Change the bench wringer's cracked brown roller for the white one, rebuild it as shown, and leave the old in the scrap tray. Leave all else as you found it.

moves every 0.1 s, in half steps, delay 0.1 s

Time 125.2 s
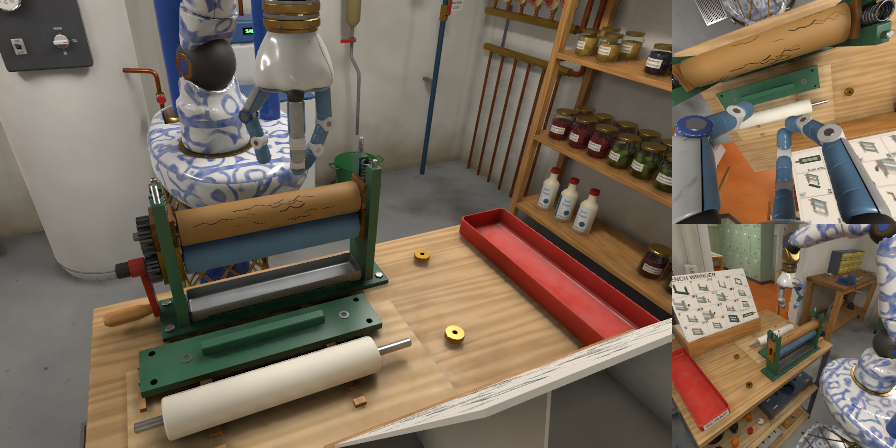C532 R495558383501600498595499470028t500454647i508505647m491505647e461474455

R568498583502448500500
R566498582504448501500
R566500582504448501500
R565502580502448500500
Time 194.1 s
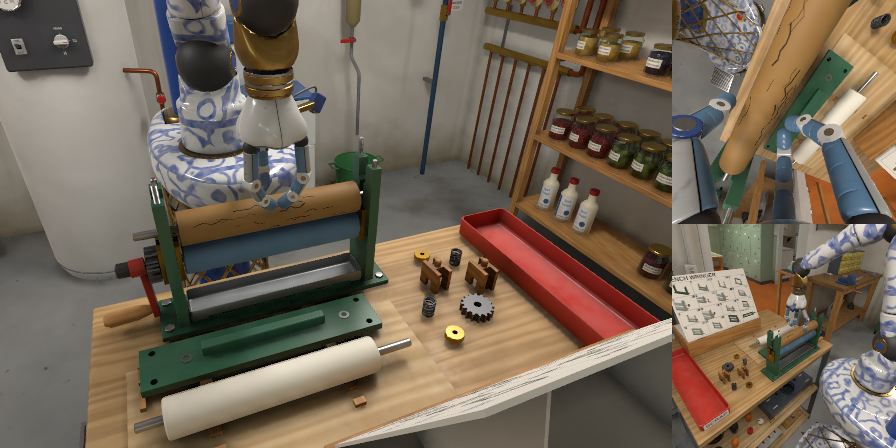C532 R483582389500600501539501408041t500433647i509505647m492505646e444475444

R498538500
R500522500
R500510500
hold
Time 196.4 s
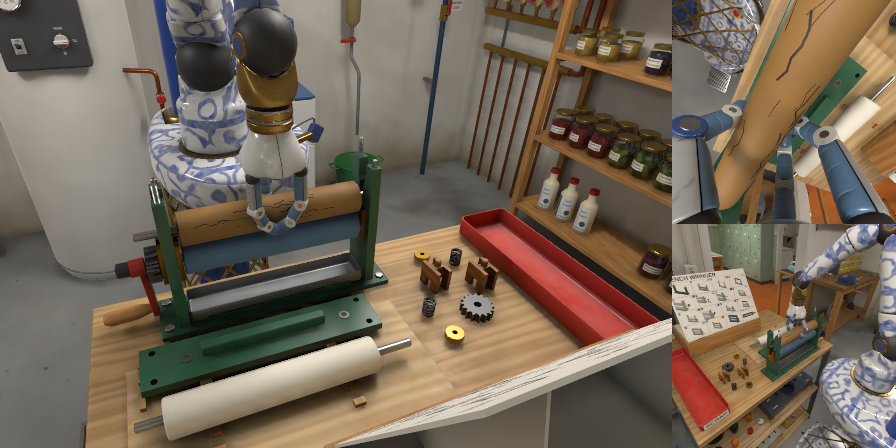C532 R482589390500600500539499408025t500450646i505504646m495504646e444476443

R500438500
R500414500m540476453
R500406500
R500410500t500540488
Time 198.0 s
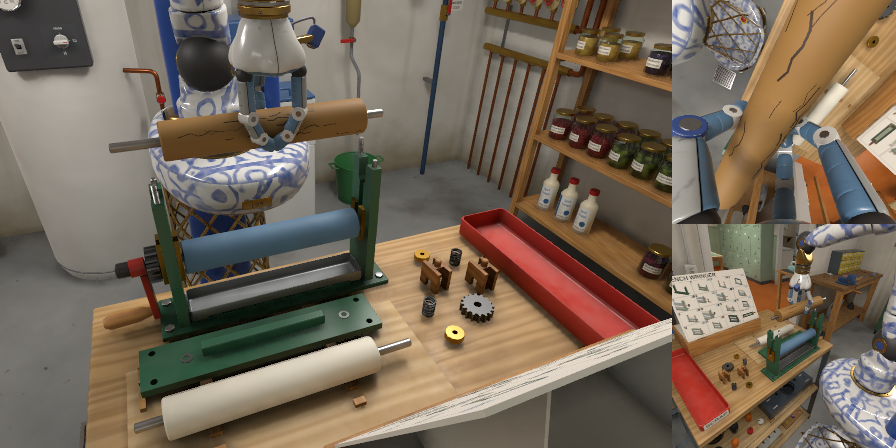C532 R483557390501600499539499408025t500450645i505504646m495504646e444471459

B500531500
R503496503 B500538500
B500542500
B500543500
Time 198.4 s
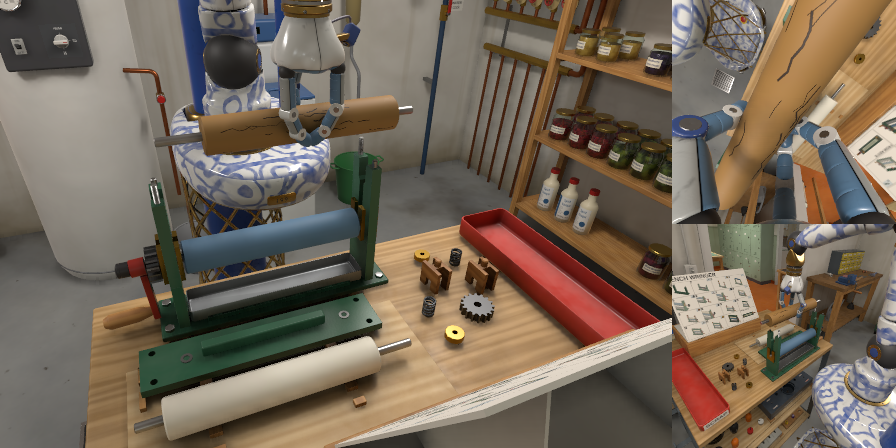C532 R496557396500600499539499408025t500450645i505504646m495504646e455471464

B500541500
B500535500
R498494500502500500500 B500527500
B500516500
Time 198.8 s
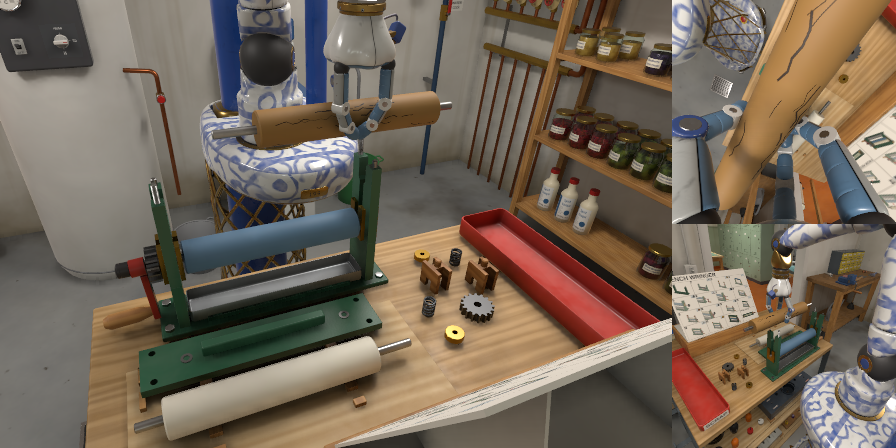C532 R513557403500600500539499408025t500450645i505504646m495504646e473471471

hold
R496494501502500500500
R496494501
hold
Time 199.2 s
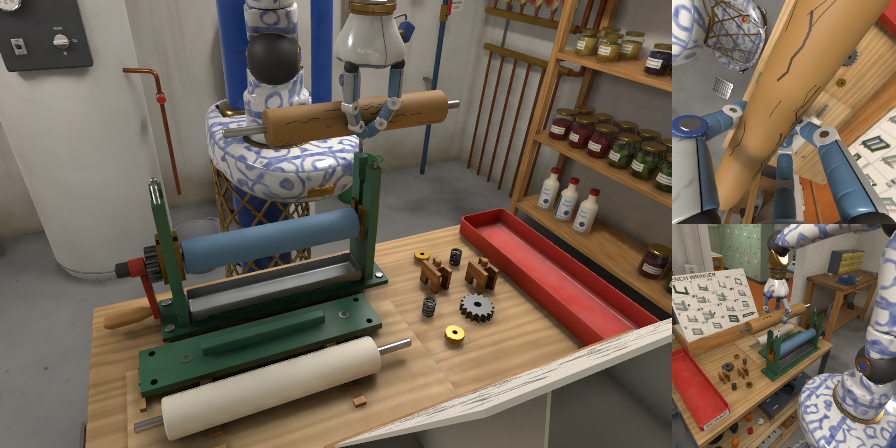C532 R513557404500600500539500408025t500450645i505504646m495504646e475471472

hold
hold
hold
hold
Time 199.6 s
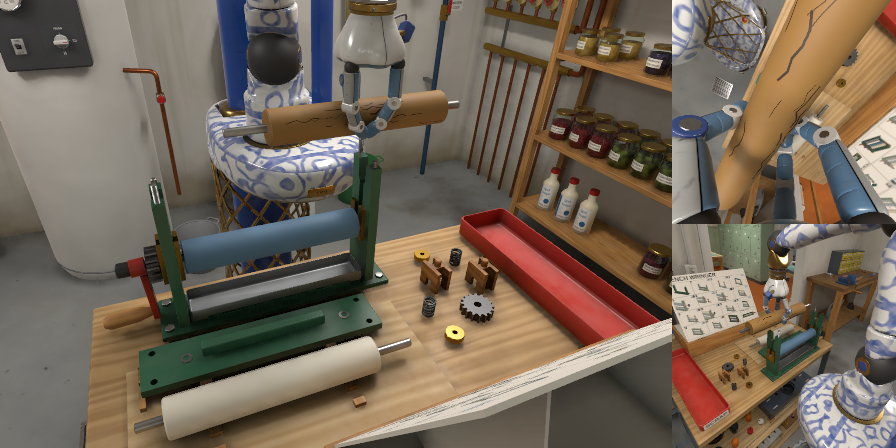C532 R514557404500600500539500408025t500450645i505504646m495504646e475471472

R514494501502492500500
R533494500502484500500
R562494501500470500500
R586492501500458500500
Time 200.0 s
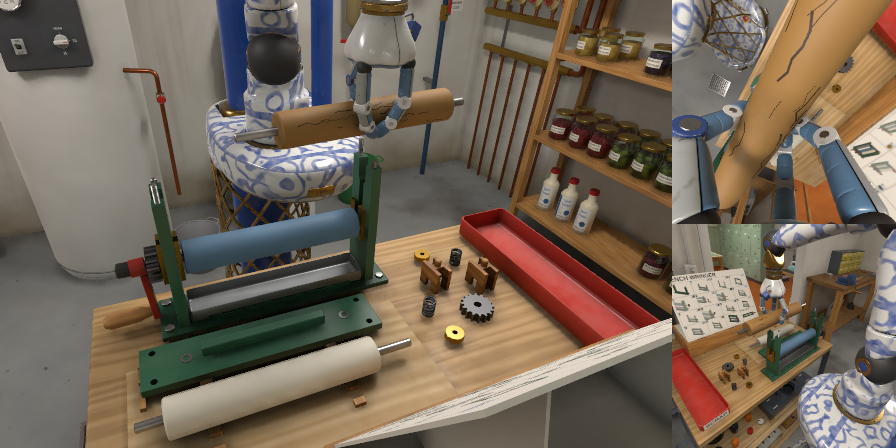C532 R519557404500600500547500412025t500450645i504504646m495504646e475471470

R602492503502450500500
R607494502502448500500
R607494502500448500500
R609492502500448498500
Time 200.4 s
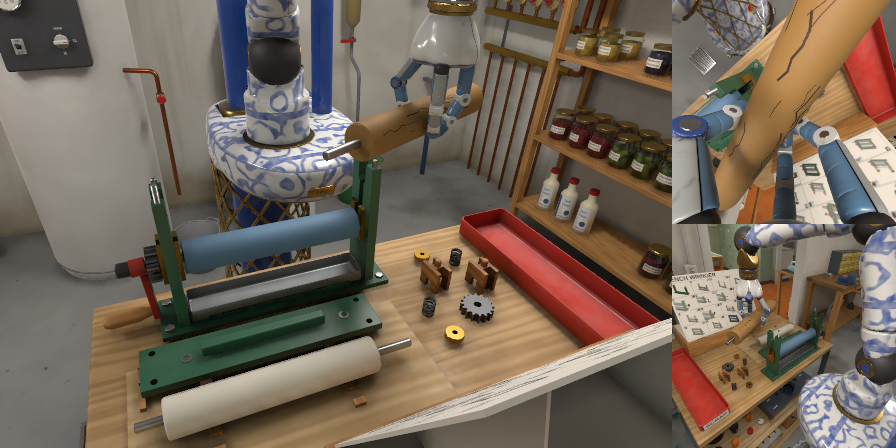C532 R544556404499600500580501439025t500450645i505504647m496504646e483477456

R609494502500448498500
R607496502500448500500
R607498502500448500500
R607502502500448500500
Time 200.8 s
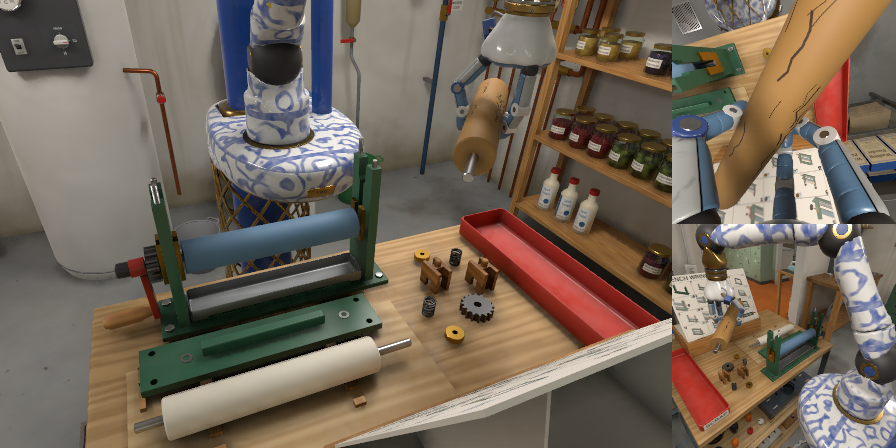C532 R568556405499600501597501475025t500450645i505504646m496504646e497487444

R603514501498450500500
R598526502499452498500
R592538502500454498500
R584550502498458500500
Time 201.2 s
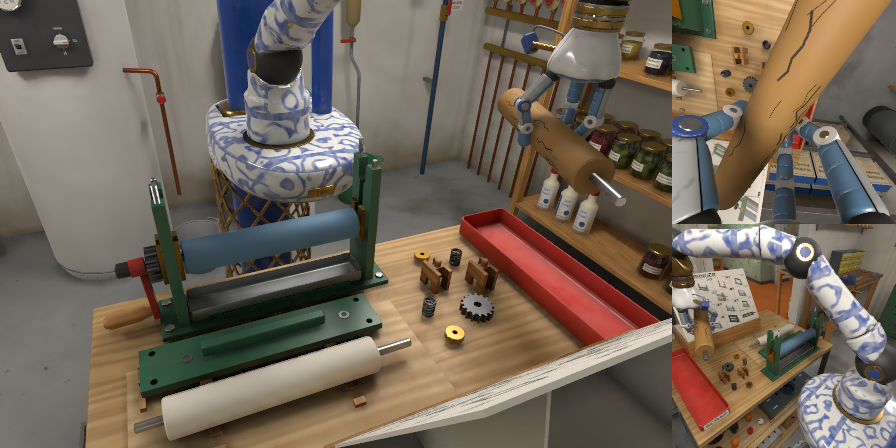C532 R589563405500600501599500512025t500450645i505504646m496504646e515503439

R572564501498464500500
R557574502498472500500
R541582500498478500500
R531586499498484500500
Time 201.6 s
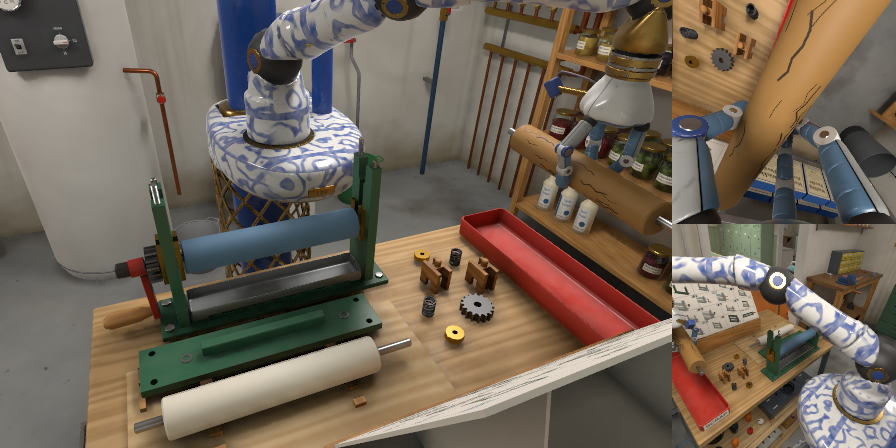C532 R602578406500600500595500532025t500450645i505504646m496504646e526515439

R518590500498490500500
R510590500498494500500e504538484
R502586499
R499578498
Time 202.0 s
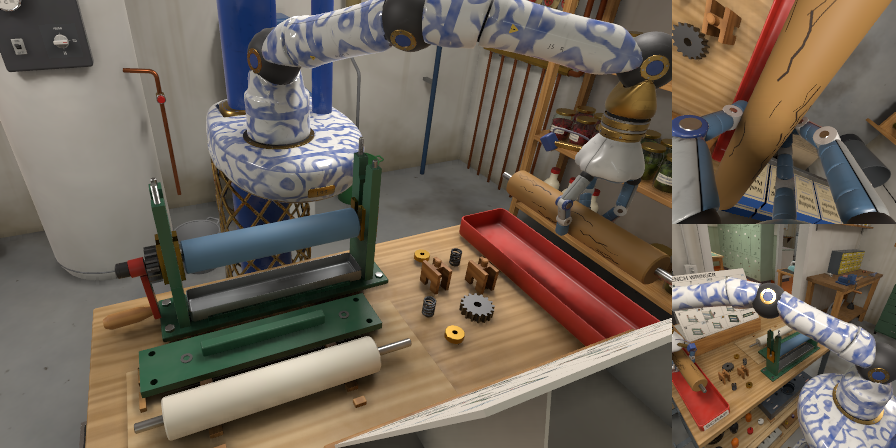C532 R606599406500600500592500539025t500450645i505504647m496504646e531526437

R496556499
R496532499
R498510501
hold
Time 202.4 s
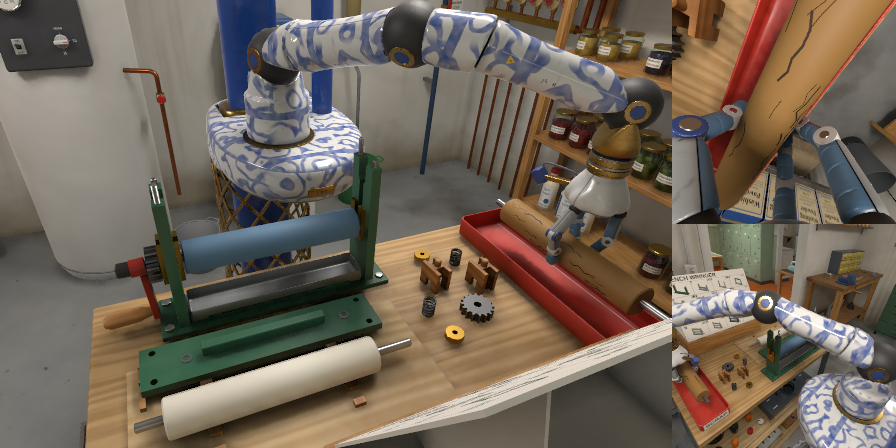C532 R606611406500600500592500539025t500450645i505504647m496504646e531531435

hold
hold
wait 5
R498492501
hold
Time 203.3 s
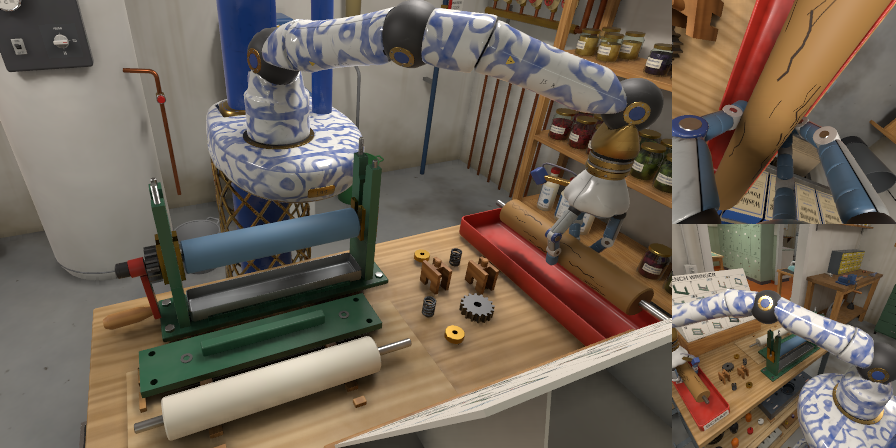C532 R606611406501600500592500539025t500450645i505504647m496504646e531531435

hold
R498492501
hold
hold
R498498500
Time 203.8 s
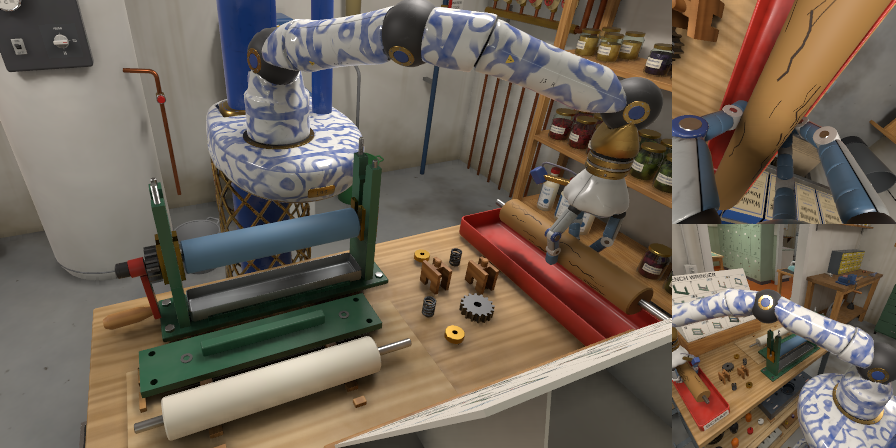C532 R606611406501600500592500539025t500450645i505504647m496504646e531531435

R498504500498500501500
R496512499
R496520499
R497526497
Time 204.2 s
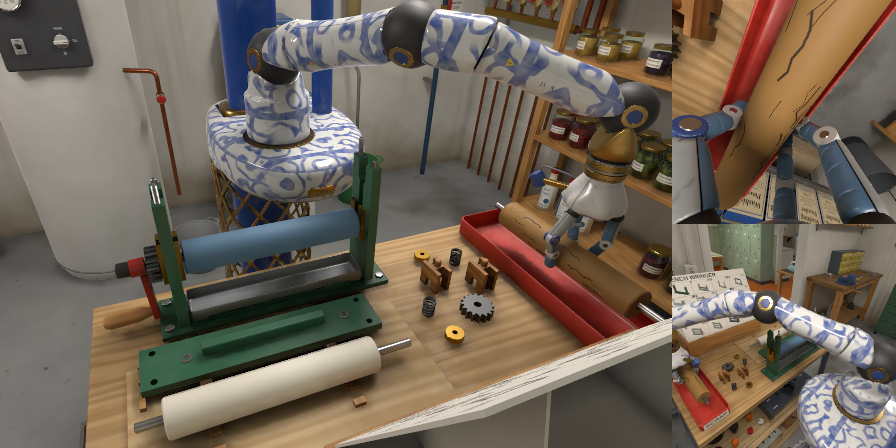C532 R606613406500600499592500539025t500450645i505504647m496504646e531532435

R498530500
R500530502
R498526501
R498516500
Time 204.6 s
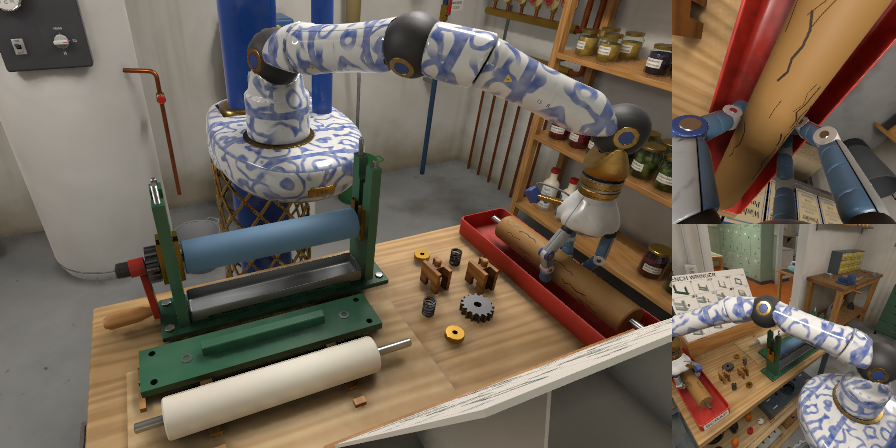C532 R605621405500600499592500539025t500450645i505504647m496504646e532536434

R498508500
R500502502
R500500502
hold
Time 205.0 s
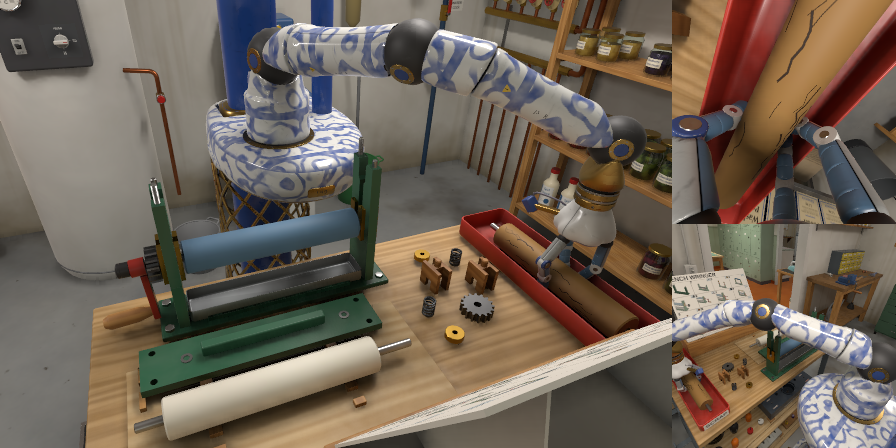C532 R605624405500600499592500539025t500450645i505504646m496504646e532538434

hold
R500504502500500500500t500492501i487491490m512492491
Rt500485500i504501500m496501500
R498504501t500483499
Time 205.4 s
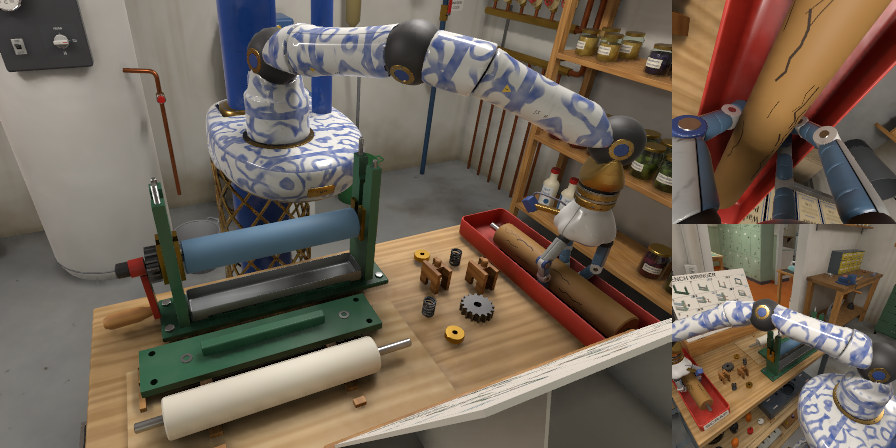C532 R606624406500600499592500539030t500442646i506502646m494502646e533538434

Rt500489498
R498500500t500502500i502502501
Rt500509501
Rt500510501
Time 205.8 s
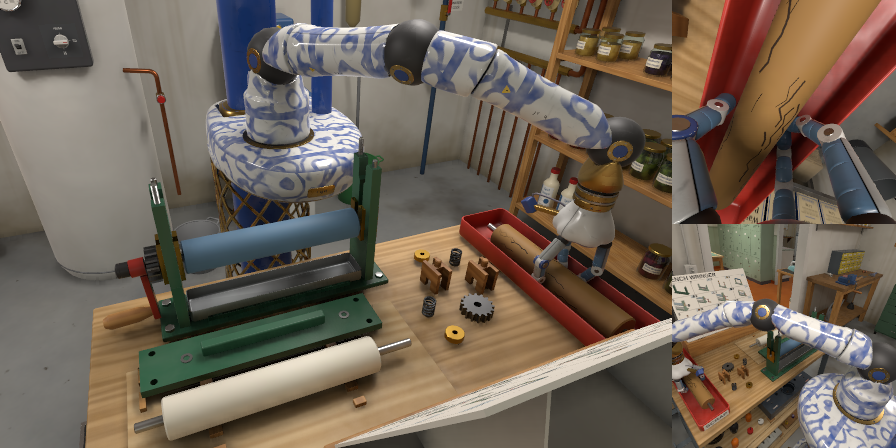C532 R605625405500600499592500539039t500436645i508504646m492505646e532538434

Ri502502501
Rt500504500
Rt500505501i503502502
Rt500506501
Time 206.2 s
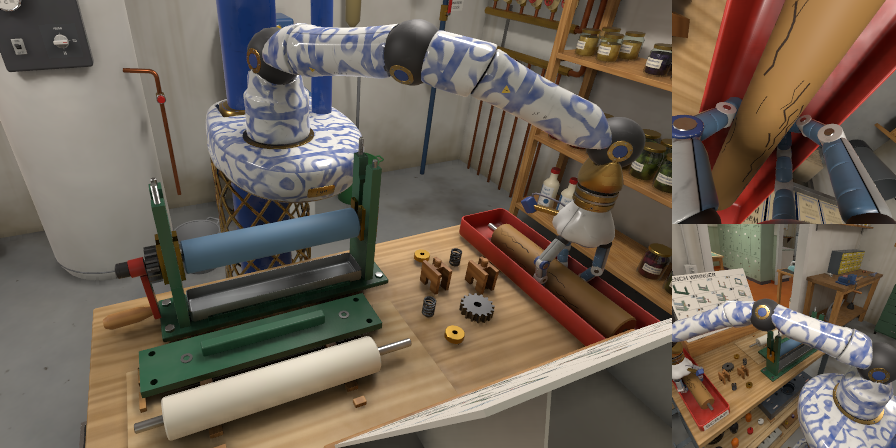C532 R605625405500600499592500539034t500443646i508505646m492505646e532538434

Rt500506500i504501502
hold
Rt500500499i504501502m500499500
Rt500496499
R503496503t500493499m500498500
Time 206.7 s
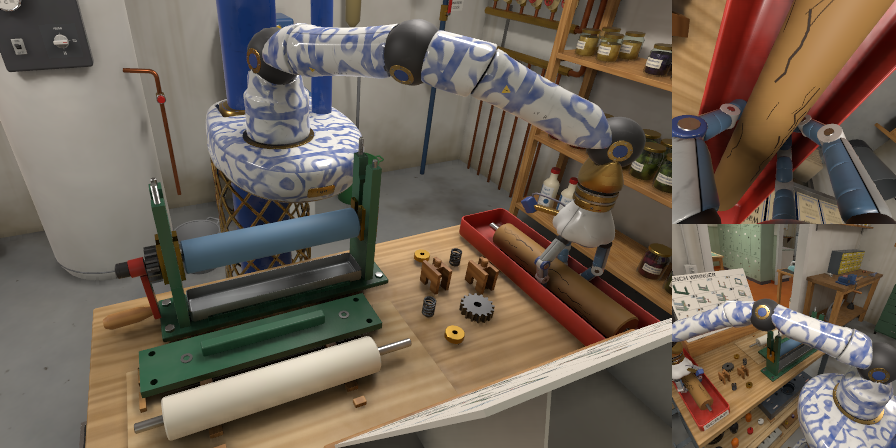C532 R605625405500600499592500539032t500447646i508505647m491505647e532538434

R505490503t500492500i505501502
R506470501t500498501i503501501m500499500
R502448500t500502501i498500499m500501500
R500434500500502500500t500504501i496499499m501501500
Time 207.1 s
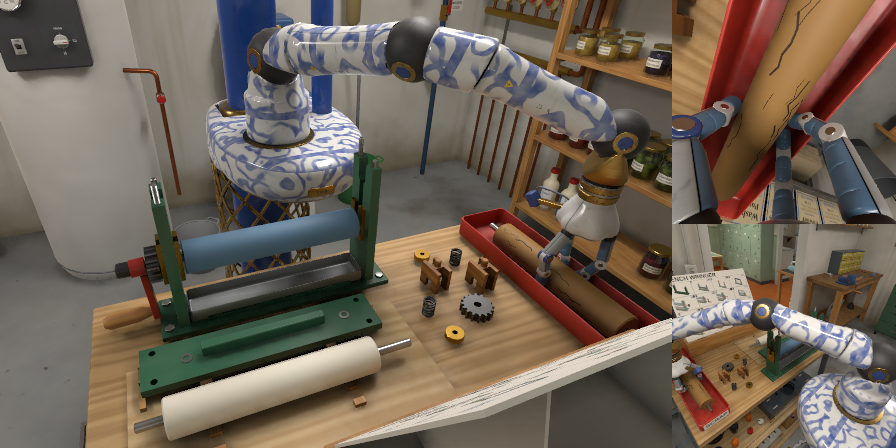C532 R606620406500600499592500539039t500440646i512506648m491504647e533537435

R495434497500506500500t500504500i497499499
R466448481500518500500t500501500
R431466462502530500500t500499500i499500499
R411480451502536500500
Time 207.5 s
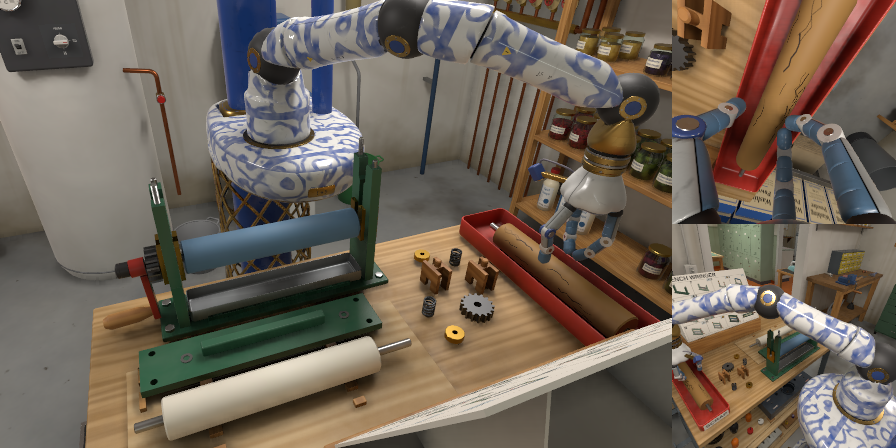C532 R601608403500600498595500530035t500444646i509505647m492505647e529528434

R406490448502536500500e426454465
R403492449500534500500e427458470
R404492447500534500500t500499500
R405492450502534500500
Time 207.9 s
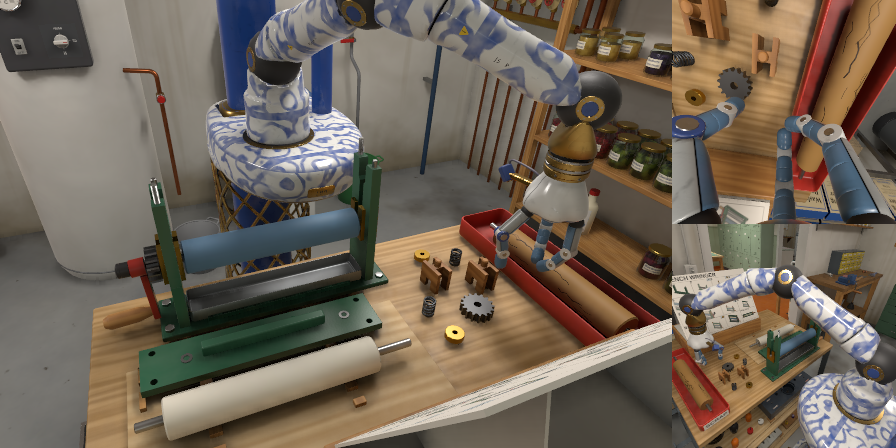C532 R579605390501600498600499500035t500443646i508505646m492505647e510514426

R405492450502534500500
R406492448502534500500
R406492448502534500500
R405492450501534502500
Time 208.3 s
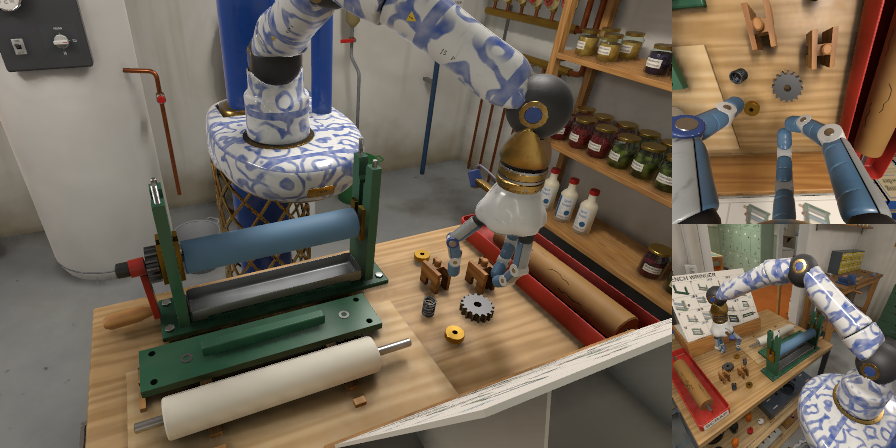C532 R558604379501600499597499475035t500442646i508505646m492505647e497509424

R405492450500534502500
R405492450500534500500e447490491
R406492448500534500500e449496489
R406494448500534500500e457498491
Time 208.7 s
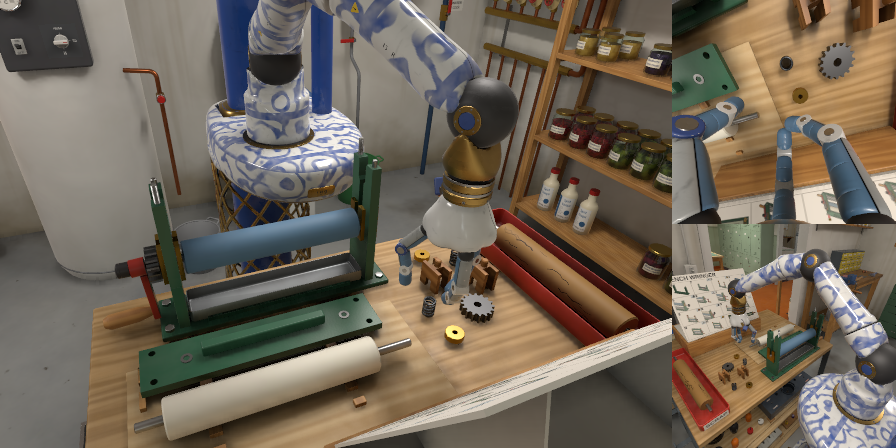C532 R540602369501600500588499453035t500442646i508505646m492505647e489506422

R407492450500534502500e461500492
R405492450500534502500
R405492450500534500500
R408492448500534500500
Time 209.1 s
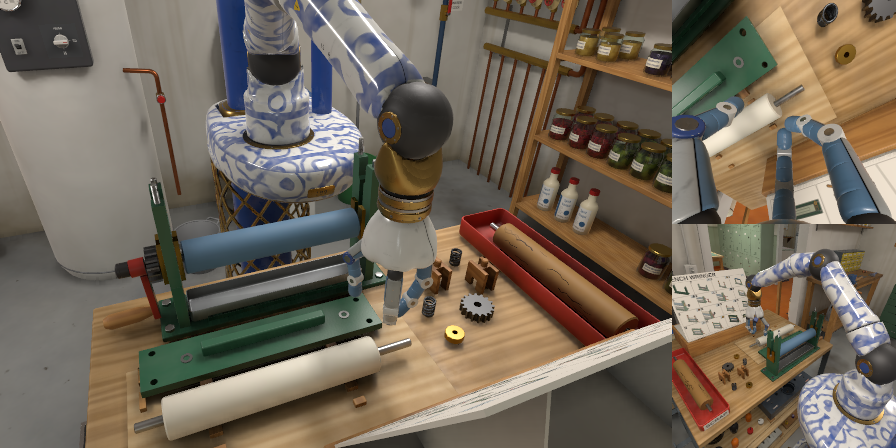C532 R520601357500600500574500432035t500442646i508505646m492505647e480506420

R408492448500534500500
R405494450500534500500
R409494451500534502500
R422508458500532502500
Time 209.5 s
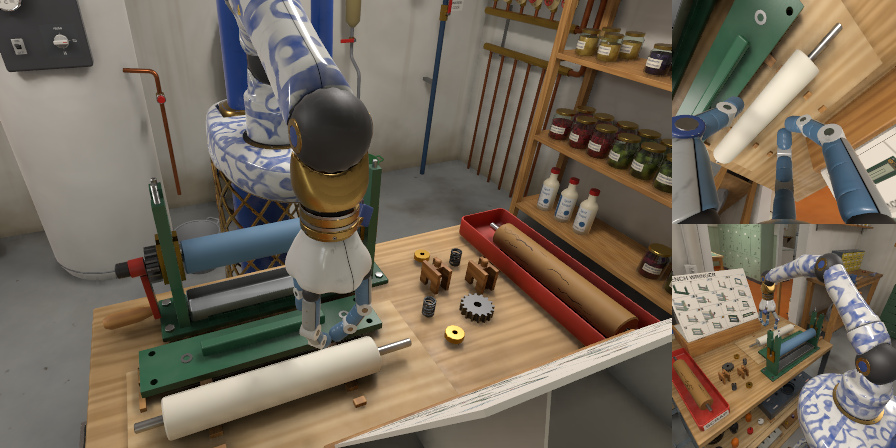C532 R499599345500600500553500415035t500442646i508505646m492505647e472509418

R442522467500528502500
R467526482500516500500
R491520496
R500510500
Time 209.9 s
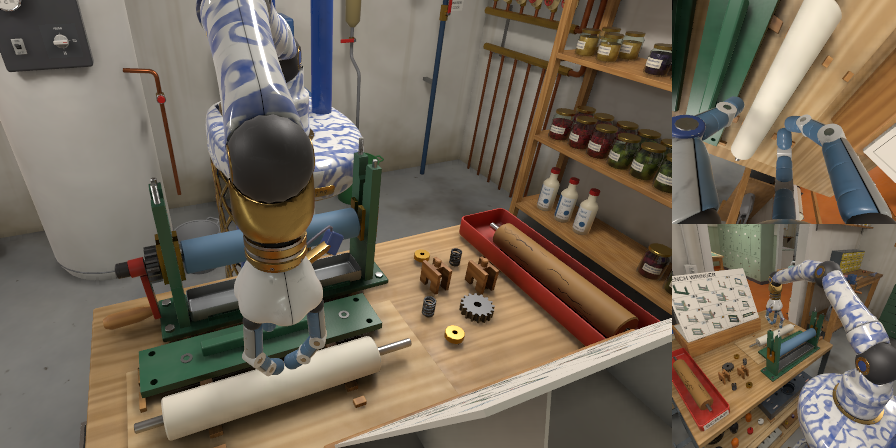C532 R489604340500600501539500408035t500442646i508505646m492505647e468516414

hold
hold
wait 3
R500502500
R502502500
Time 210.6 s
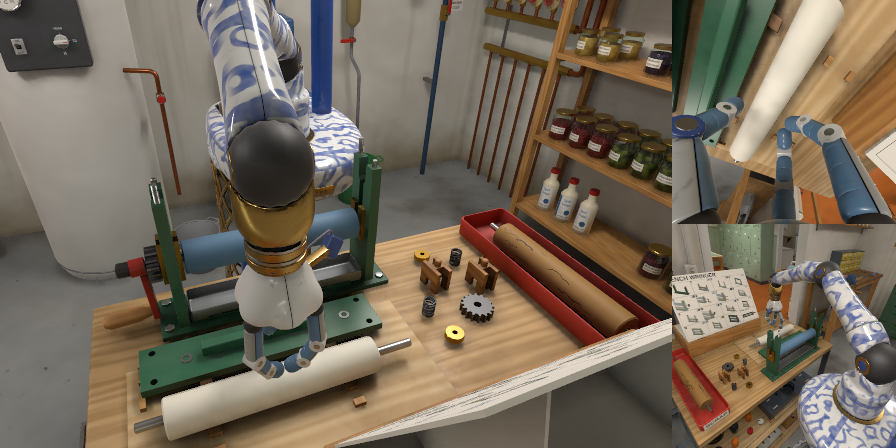C532 R489604339500600500539500408035t500442646i508505646m492505647e469516414

hold
hold
hold
Rt500491500
hold
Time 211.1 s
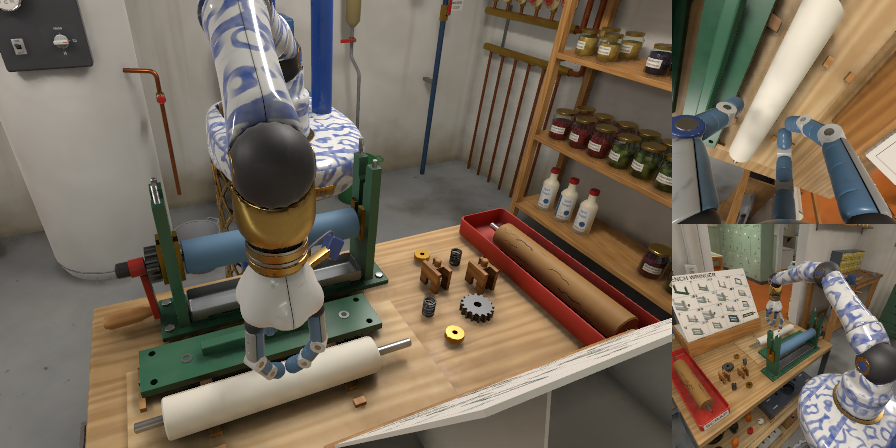C532 R489605340500600500539500408037t500440646i508505646m492505647e469516414

Rt500493500
hold
hold
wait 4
R500510498500502500500
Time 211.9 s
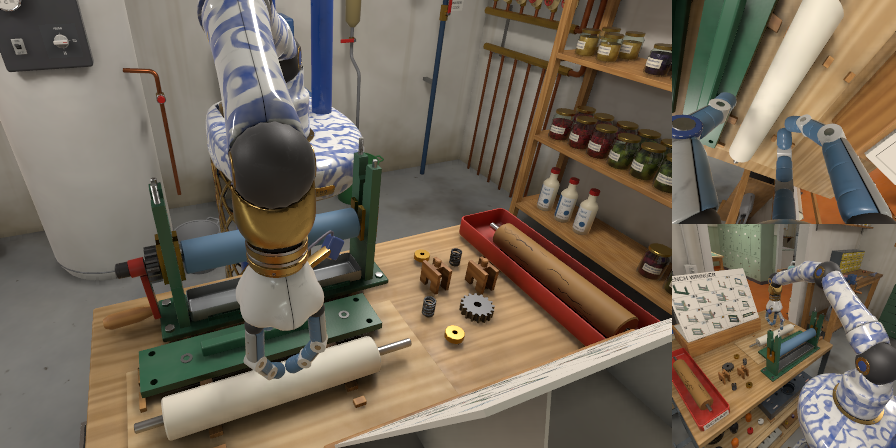C532 R489605340500600500539500408041t500433646i508505646m492505647e469516414

R501524494
R500544490
R500560490
R501562494
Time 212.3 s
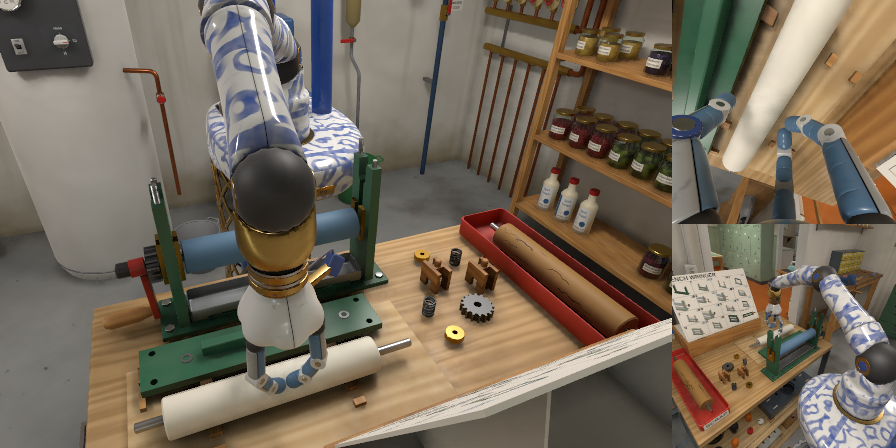C532 R490614338500600501538501408041t500433646i508505646m492505647e470523411

R500554498
R500538500
R500524500
hold
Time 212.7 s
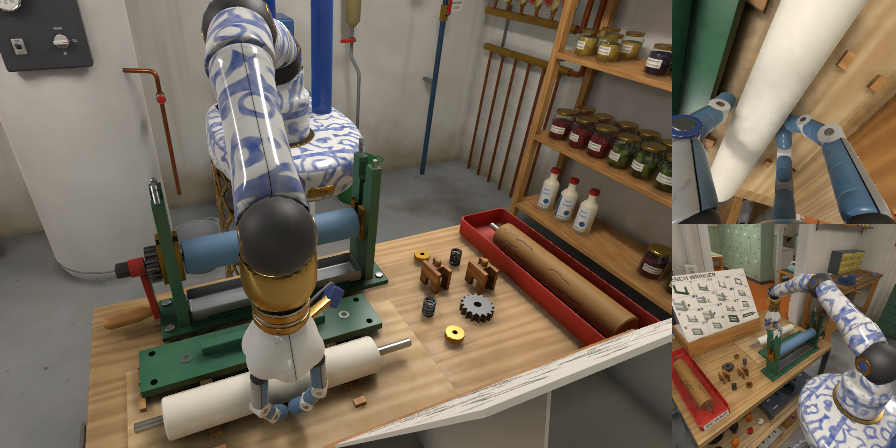C532 R490622338500600501538500408041t500433646i508505646m492505647e470527410

R500502500
hold
hold
R500498502t500513500i496498500m504497500
R497500503
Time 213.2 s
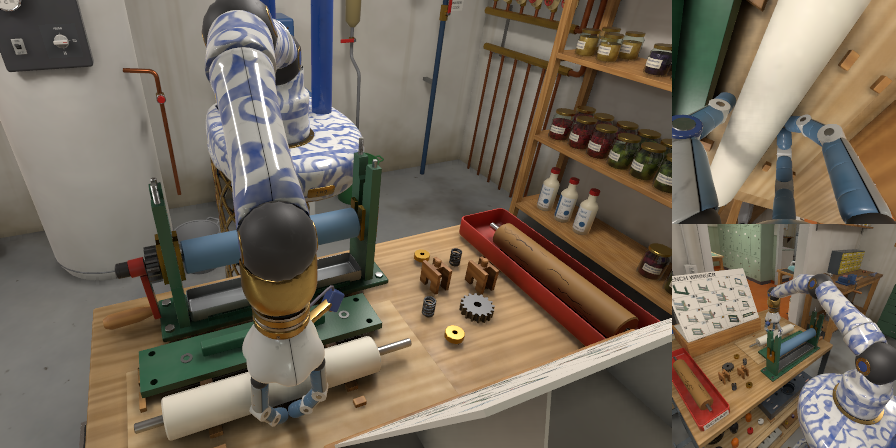C532 R490623338500600500538500408041t500434646i508505646m492505647e470528410

R497500505t500511500i496497500m504497500
R497500503t500512500i489494493m511494492
R499500504t500526497i475486478m526485477
R499500504t500540490i463479459m537479458
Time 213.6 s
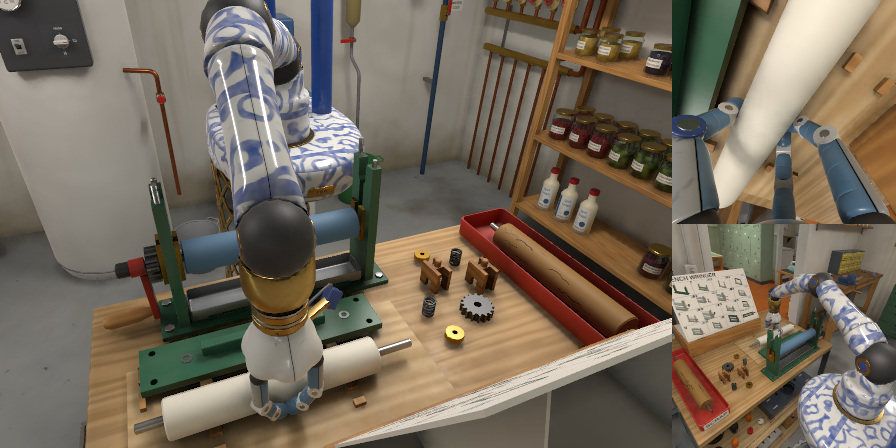C532 R489623339500600500538500408029t500445647i506503647m494503647e470527410

Rt500543488i462479455m539478454
Rt500544487i460478455m540477454
Ri461477455
hold
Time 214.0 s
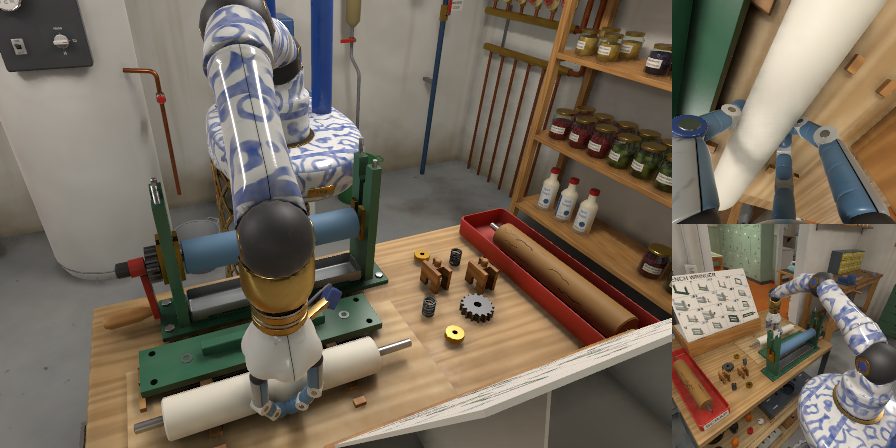C532 R489624339500600500538500408026t500448646i505503646m495503646e469526410

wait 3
R500492500
R500484500
R500464500e492484506
R500444502
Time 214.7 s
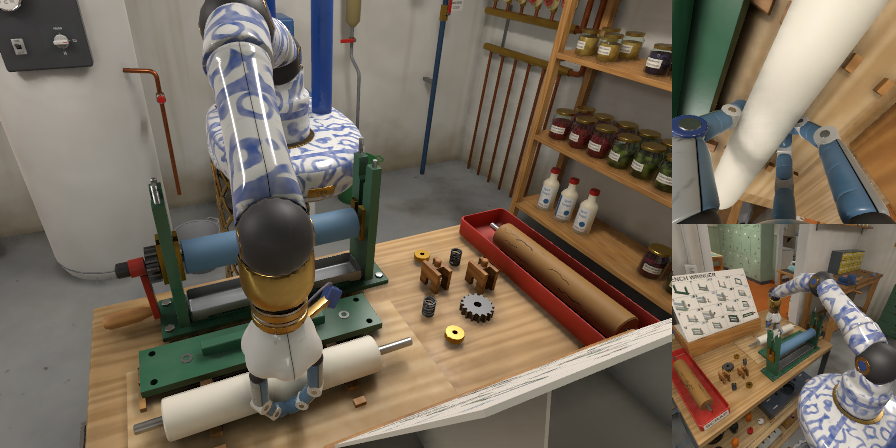C532 R489622339500600500538500408026t500449646i505503646m495503646e469525410

R500414502
R501398502
R500392502
R500394502
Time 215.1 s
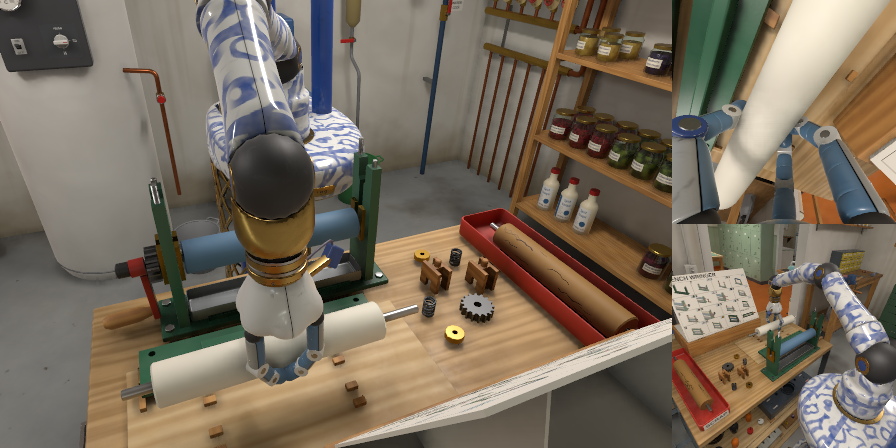C532 R489602339500600499538499408026t500449646i505504646m495504646e468515415

R500394502m540476453
R501392502
R501392502501498502500
R502394507501494502500
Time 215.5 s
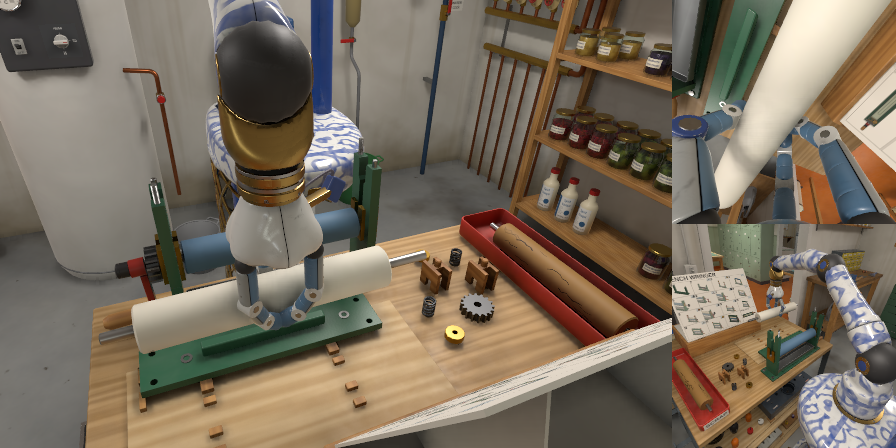C532 R489579339500600499539499408026t500449646i505504646m495504646e470509418

R507400522502478500500
R509406537502458500500t500541488
R512424552502438500500e484450541
R517444566502422500500
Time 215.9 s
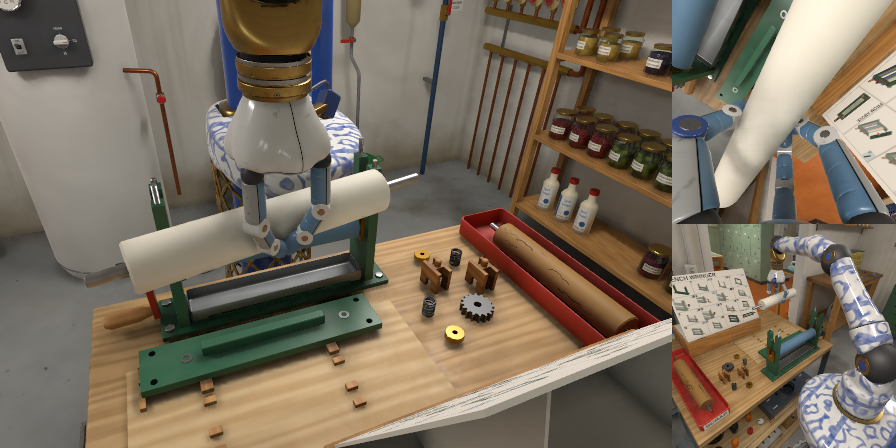C532 R491562344500600499559499419025t500449646i505504646m495504646e470502423

R515464572502416500500
R517476572504416501500
R518488570504416501500
R518492568504416501500
